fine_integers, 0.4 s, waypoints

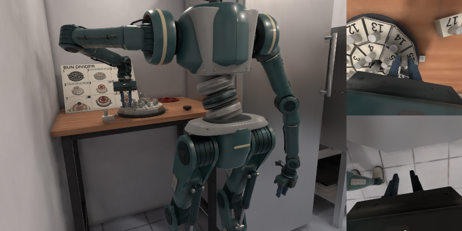R 77 -428 442, 24 2 -97, 7 -100 0, 30. L 421 272 934, 0 0 -100, 26 97 0, 23. Base. Camera -743 468 1131, 91 -35 -22, -36 -93 -4
7692,-42778,44234,-31042,-1080,-3840,3026,42091,27217,93416,-4097,-31130,16,2264,0,0,0

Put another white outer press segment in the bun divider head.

7688,-42773,44239,-31040,-1078,-3845,3026,41825,27255,94767,-4090,-31141,43,2264,-6,2,0
